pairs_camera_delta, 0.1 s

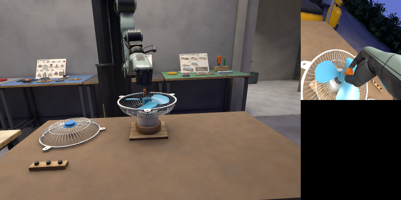R -19 -46 790, 4 96 29, 26 27 -93, 12, tips 20 34 149, 21 75 151, 8 54 76, -14 52 68. Base. Camera 390, -4 -96 -29

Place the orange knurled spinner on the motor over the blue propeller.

position x=+0 y=+4 z=+1 grip=-12 thumb thumb_x=+3 thumb_y=+16 thumb_z=-4 index index_x=+2 index_y=-15 index_z=-4 middle middle_x=+0 middle_y=+0 middle_z=+0 ring ring_x=+0 ring_y=-1 ring_z=+0 | base forward=+0 left=+0 turn_left=+0.0
